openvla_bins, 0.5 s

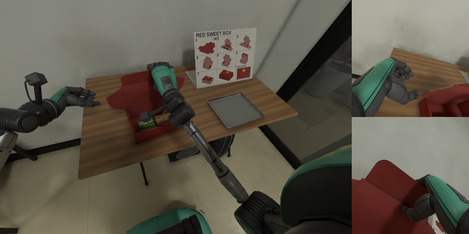R -89 -158 533, -39 -33 86, -16 -89 -42, 26, tips 15 23 124, 21 71 126, 4 56 126, -12 61 122, -27 82 109. L -303 -66 514, 60 1 80, 63 61 -48, 36, tips 15 -21 124, 21 -72 125, 4 -72 125, -12 -73 122, -28 -75 109. Base. Head -20 41. Camera 1246, 6 -63 -77

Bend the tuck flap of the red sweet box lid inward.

128 132 129 141 124 132 16 129 139 126 127 122 126 129 127 127 128 127 127 128 128 128 128 128 128 128 128 128 95 128 128 128 128 128 128 128 128 128 128 128 128 128 128 128 128 128 128 128 128
